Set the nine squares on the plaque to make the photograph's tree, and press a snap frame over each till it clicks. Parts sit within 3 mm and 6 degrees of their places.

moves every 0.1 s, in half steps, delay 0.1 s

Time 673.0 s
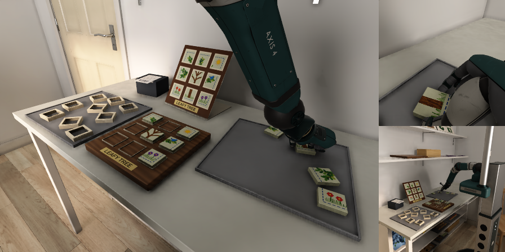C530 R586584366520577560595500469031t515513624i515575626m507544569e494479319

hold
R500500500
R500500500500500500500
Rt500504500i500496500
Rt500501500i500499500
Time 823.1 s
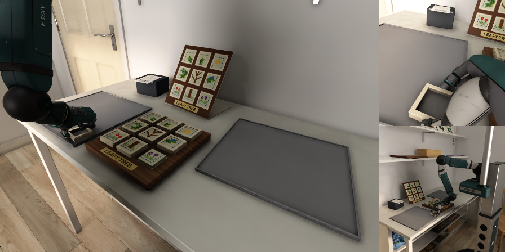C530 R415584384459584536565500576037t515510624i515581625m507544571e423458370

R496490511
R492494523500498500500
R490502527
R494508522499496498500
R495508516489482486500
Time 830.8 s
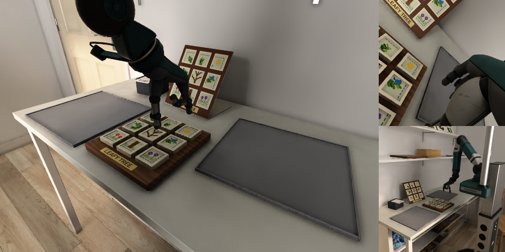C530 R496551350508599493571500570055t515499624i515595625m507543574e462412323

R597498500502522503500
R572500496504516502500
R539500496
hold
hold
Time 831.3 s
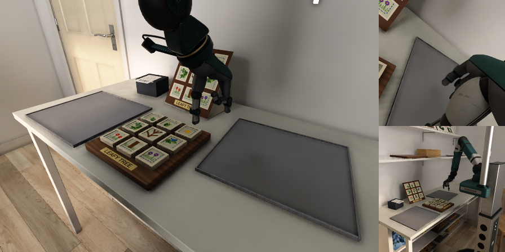C530 R515550350504600494581500559054t515500624i515595625m507543574e468414318

hold
R500500497500500500500
hold
R500500500
hold
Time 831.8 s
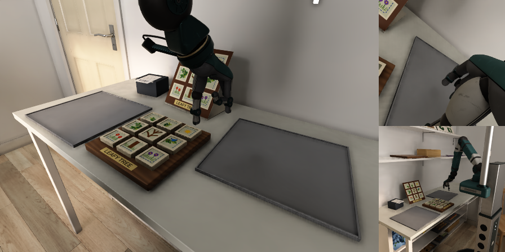C530 R515550349504600494581500559054t515500624i515595625m507543574e468414318

hold
hold
hold
hold
hold
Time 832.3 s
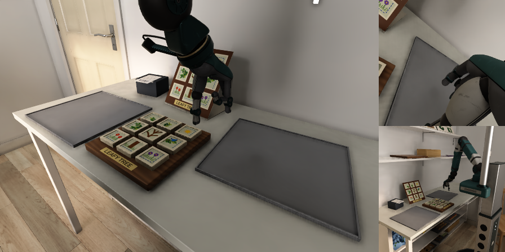C530 R515550349504600494581500559054t515500624i515595625m507543574e468414318

done
